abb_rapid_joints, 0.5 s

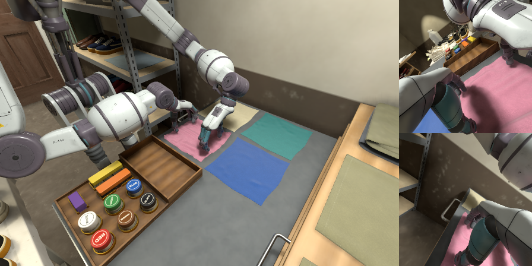R joints 29 20 -69 108 31 -57 -8, 349 201 34, 2 4 -100, 21 98 5, 80, tips 22 8 153, 30 108 155, 6 108 155. L joints 33 39 -43 93 79 -73 -74, 529 157 39, 2 0 -100, 20 98 1, 80, tips 21 -8 153, 29 -108 155, 6 -108 154. Torso joints 562. Base. Camera 804 -412 606, -39 66 -64, 87 50 -2
T_ROB_R: MoveAbsJ [29.4,19.6,-69.5,108.1,30.7,-57.1,-7.7], vmax, fine, tool0;
T_ROB_R: g_MoveTo 80.3;
T_ROB_R: Set_thumb [21.6,7.5,153.5];
T_ROB_R: Set_index [30.1,108.4,154.5];
T_ROB_R: Set_middle [5.6,108.0,154.6];
T_ROB_L: MoveAbsJ [32.5,38.8,-43.4,92.7,78.9,-72.9,-74.2], vmax, fine, tool0;
T_ROB_L: g_MoveTo 80.3;
T_ROB_L: Set_thumb [21.4,-7.6,153.2];
T_ROB_L: Set_index [29.5,-108.3,154.6];
T_ROB_L: Set_middle [6.2,-108.2,154.4];
Set_torso [561.9];
Set_base [0.0,0.0,0.0];

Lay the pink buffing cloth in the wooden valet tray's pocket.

T_ROB_R: MoveAbsJ [30.3,17.3,-69.9,105.5,31.3,-58.7,-7.6], vmax, fine, tool0;
T_ROB_R: Set_thumb [21.4,7.6,153.5];
T_ROB_R: Set_index [30.1,108.5,154.5];
T_ROB_R: Set_middle [5.6,108.8,154.6];
T_ROB_L: MoveAbsJ [32.0,39.1,-42.9,91.4,80.1,-72.6,-76.3], vmax, fine, tool0;
T_ROB_L: g_MoveTo 80.6;
T_ROB_L: Set_thumb [21.6,-7.4,153.2];
T_ROB_L: Set_index [29.4,-108.4,154.6];
T_ROB_L: Set_middle [6.3,-108.3,154.4];
Set_base [0.0,0.1,0.0];
